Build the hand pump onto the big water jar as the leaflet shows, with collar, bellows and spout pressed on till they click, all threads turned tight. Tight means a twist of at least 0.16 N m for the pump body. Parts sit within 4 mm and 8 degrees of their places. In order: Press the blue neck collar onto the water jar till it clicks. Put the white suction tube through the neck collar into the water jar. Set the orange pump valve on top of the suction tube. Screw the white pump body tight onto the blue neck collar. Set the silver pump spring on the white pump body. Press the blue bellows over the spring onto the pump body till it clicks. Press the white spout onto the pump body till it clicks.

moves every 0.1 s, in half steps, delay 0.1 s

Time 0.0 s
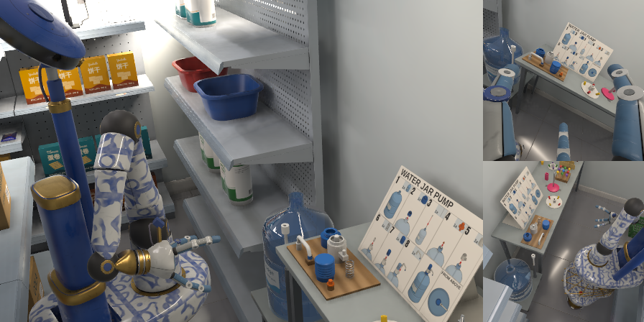C524 R458695547586526544543507410142t500418647i571541647m429541647e415614567

hold
R509502509496494500500t500506500i495497500m505497500
R524506523488486500500t500512500i490494500m510494500
R546510541477474499500i490494500m510494500
R565512560470464499500t500509499i491495499m509495499
R579516573463456500500t500506500i491495500m509495500
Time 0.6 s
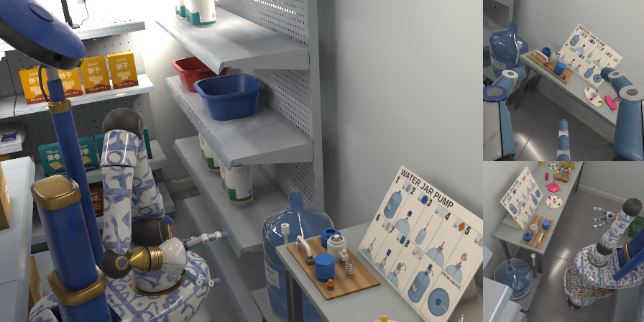C524 R465696553580531551555497417124t500430647i561535647m439535647e417613570

R585518579461454499500t500505500i490495500m510495500
R586518580458454498500t500506500i490494500m510494500
R586516580458452498500t500507500i490494500m510494500
R587516582458452498500t500508500i490494500m510494500
R587518582459452500500t500508500i490494500m510494500
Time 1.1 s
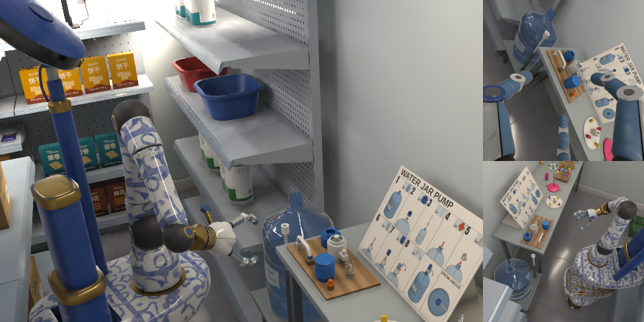C524 R485702573554553566584473453097t500439647i547527647m453527647e420612580

R586518585459454500500t500508500i490494500m510494500
R586518585458454498500t500508500i490494500m510494500
R584518586458452498500t500509500i496497500m504497500
R583518584458452498500t500509500i496498500m504498500
R585518583460454497500t500512500
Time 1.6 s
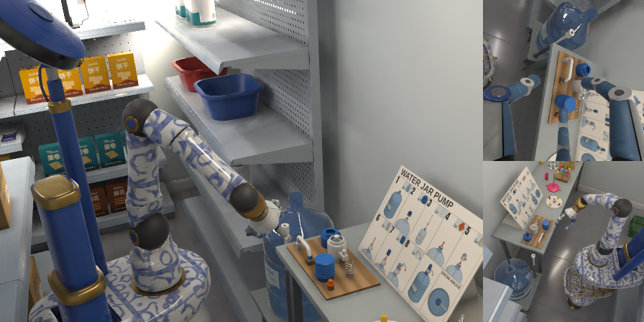C524 R506708594526577559593465505069t500452647i535520647m465520647e426612581

R586520585460454497500t500506499i490494498m510494498e580520471
R587520587458454498500t500520495i472484489m528484489
R586520585458454498500t500502500i501500500m499500500
R585522588458452498500
R584522586458452498500
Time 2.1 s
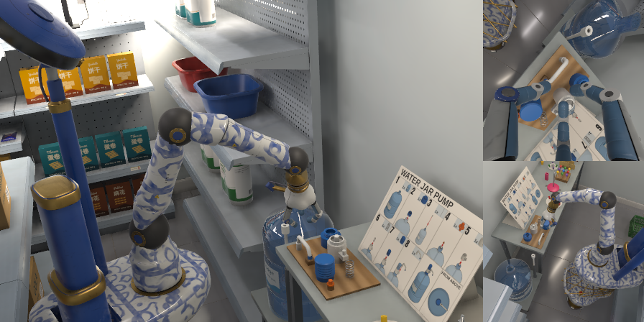C524 R527713615506594534580475555038t500467645i521512644m479512644e449618577

R580522582458454498500
R575522577460458497500
R561518564469466497500i501501500
R543512545477476497500
R523506521486486496500
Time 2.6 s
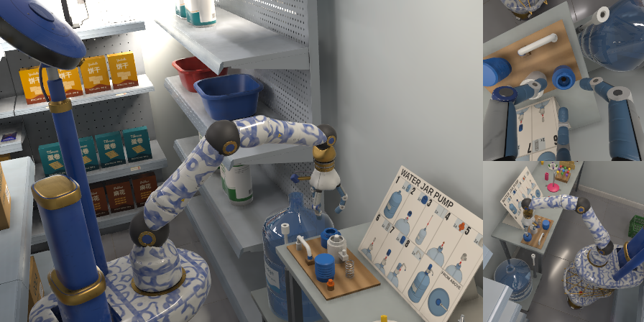C524 R545718634499600504553497585059t500462647i533519647m467518647e475635592

R511504508
R503500501
R500500500500500500500
hold
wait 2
R501514497
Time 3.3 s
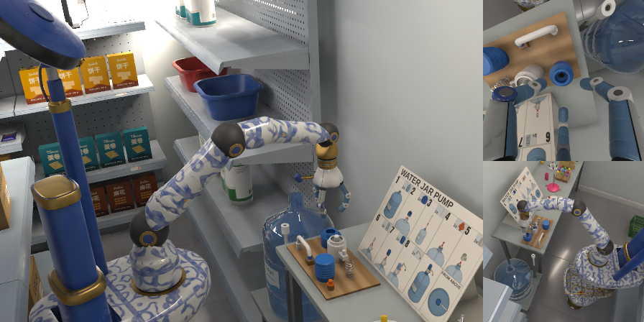C524 R547719635500600500549500587060t500462647i533519647m467518647e478639597

R502532495
R502552492
R502562492
R501562493
R500554496
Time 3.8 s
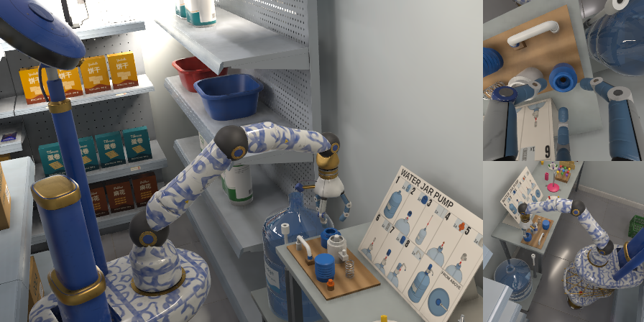C524 R547728634500600500549500587060t500462647i533519647m467518647e480641596

R499542498
R500530500499500498500
R500516500
hold
R500500500
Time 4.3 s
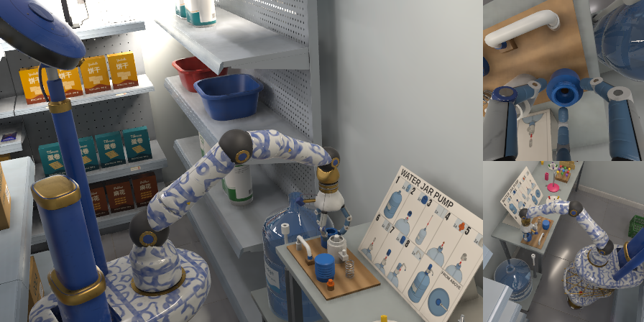C524 R547738634500600500549500587060t500462647i533519647m467518647e482644597

hold
Rt500503500i498499500m503499500
Rt500505500i496498500m505498500
hold
Rt500505500i496498500m504498500
Rt500505500i496498500m504497500
Rt500505500i496498500m504497500
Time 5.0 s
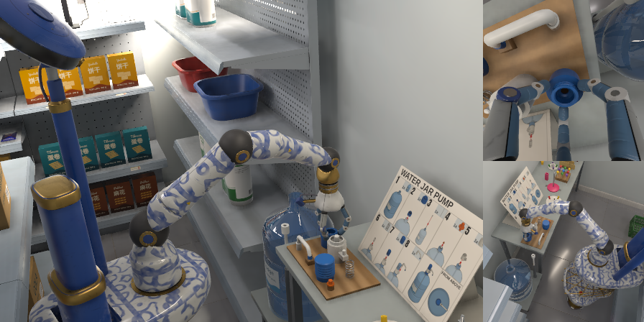C524 R547738634500600500549500587049t500468647i529517647m472516647e482644597

Rt500505500i496497500m504497500
Rt500505500i500499500m501500500
Rt500502500m500501500
Rt500511496i484491494m516492494
Rt500522489i469483483m530483483
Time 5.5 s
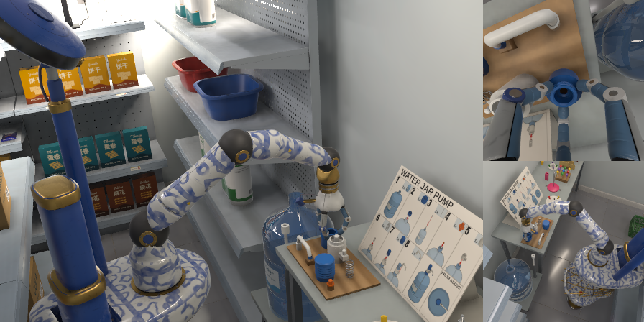C524 R547738634500600500549500587043t500473647i528516647m474515647e482644597

Rt500530483i461478474m538477473
R500496500t500523488i471483482m530482480
R500482500t500519491i475486487m526484485
R500466504500502500500
R496464518500510500500
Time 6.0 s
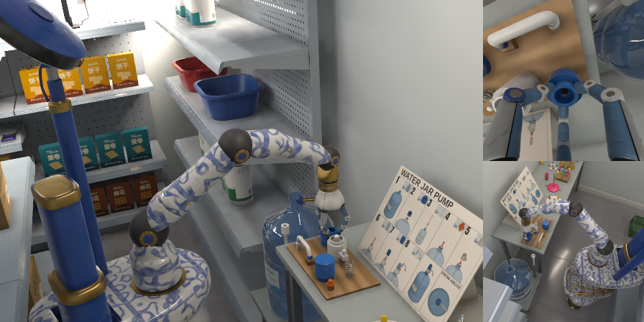C524 R547736634500600500550500587035t500476645i523513645m477513646e482643597

R488470536500518500500
R482476563500532500500
R478480583500542500500
R474482597500548500500t500520490i473485485m527483483
R471480601500552500500t500523488i470483481m531481480
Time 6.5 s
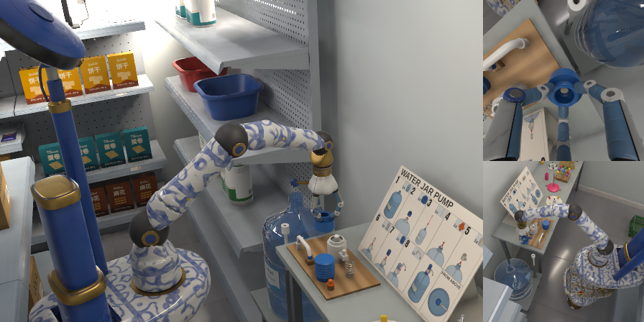C524 R544730648500600500570500571035t500476645i523513645m477513646e479642604

R469478604500554500500t500526486i467481478m534479477
R469480604500554500500t500527484i466480476m535478474
R471482603500552500500t500527485m535478475
R472480602502552499500
R473482595502548499500
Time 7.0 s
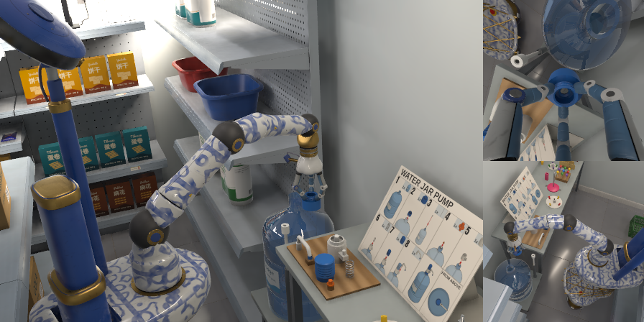C524 R536724674499600499595501531035t500476645i522513645m477513646e476647621

R474484585500544500500
R480488564500534500500
R488492541502522499500
R495494519502510499500
Rt500522489i472483483m530481481
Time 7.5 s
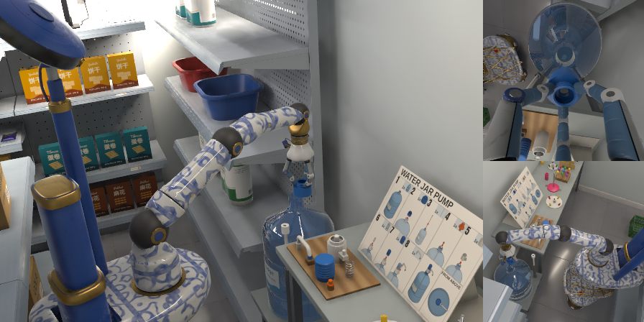C524 R531721691500600500600500501035t500476645i522513645m477513646e474656634

Rt500518492i476486487m526483485
hold
Rt500519491
hold
hold
R491506517499500498500
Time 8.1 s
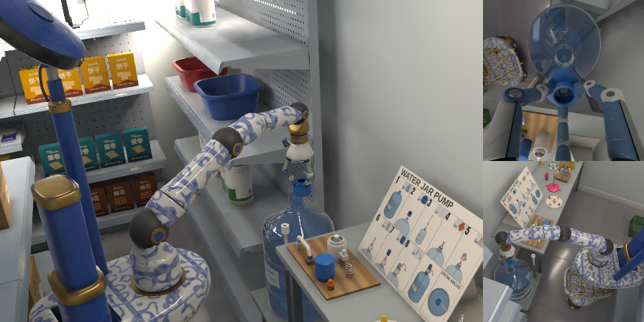C524 R531721692500600500600500501035t500476645i523513645m477512646e474656635

R480514534
R471520546498500497500
R472522545
R481528531
R493536513
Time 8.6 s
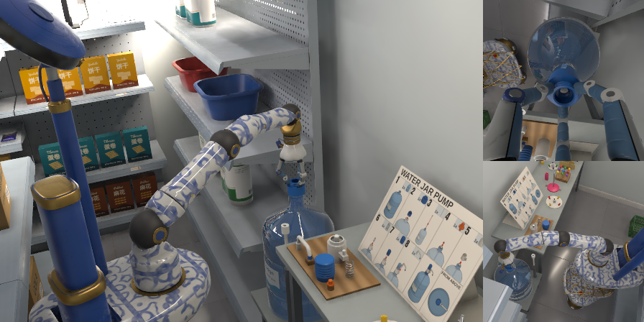C524 R526725701501600499600499501035t500476645i523513645m477512646e471660640

R499542503
R500544500
R500538500499500498500
R499530498
R500524500i477485487m526484485e507506496
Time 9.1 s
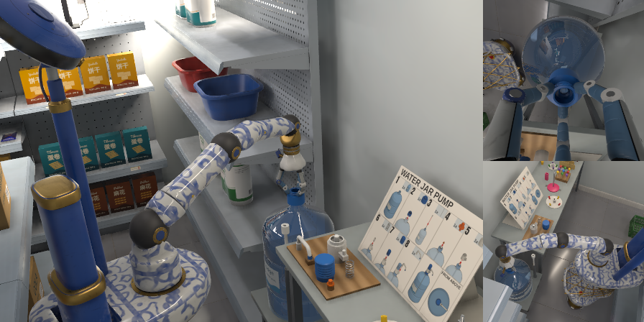C524 R525735702502600498600498501035t500476645i522514645m477512646e472663642

R500530500t500522489i473483484m529482482
R500530500t500525487i469481480m533482478
Rt500527485i466479476m536480474
R500530500498500501500m536480475
hold
R500528500
R500520500
R500510500
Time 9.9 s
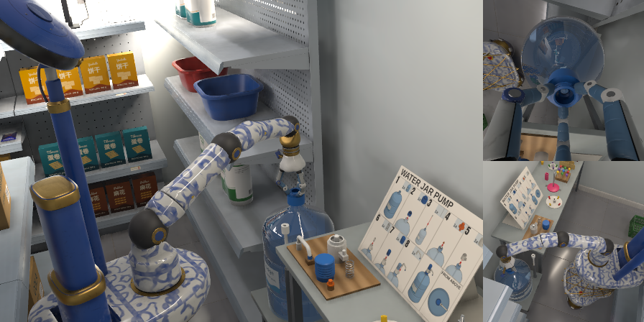C524 R525736702502600499600498501035t500477644i522514645m477513645e472663641

R500502500
R498496501
R498494501
hold
hold
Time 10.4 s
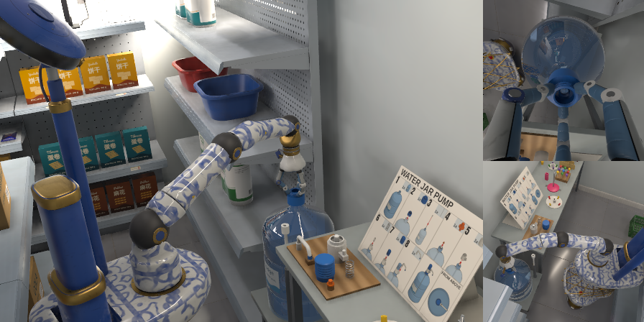C524 R525735702502600499600498501035t500477644i522514645m477513646e472663641

R500496500t500514494i481489491m520489490
Rt500500499i499500500m501500500
R500498500t500499500i501500500m499500500
Rt500499500i501501500m499501500
Rt500499500i501501500m499501500
Rt500498500i502501500
R499498498t500491501i507503500m494504500
R499494498t500491501
R500478500t500492501i506502501
